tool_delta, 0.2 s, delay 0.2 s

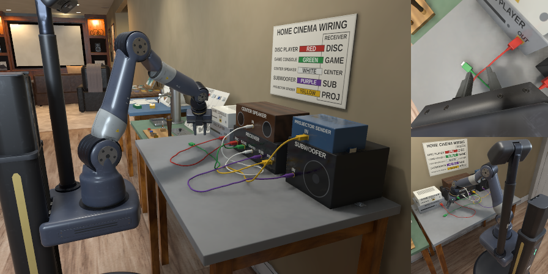R -27 344 1339, 1 88 47, 100 0 -2, 33. Base. Camera 420, 0 26 96, 100 1 0

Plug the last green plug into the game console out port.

R510472516514500474500 B500500500
